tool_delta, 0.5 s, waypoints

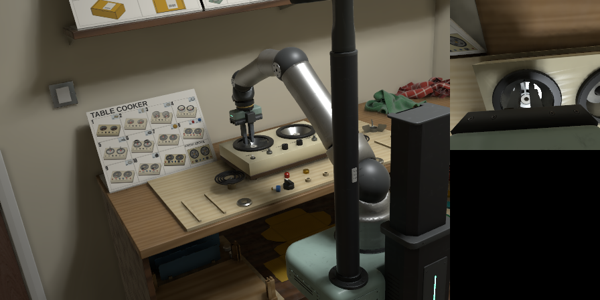R 19 600 1624, 0 100 0, 90 0 43, 16. Base. Camera 690, -4 36 93, 99 11 0

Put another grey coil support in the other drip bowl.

R500500481500500500501 B500500500
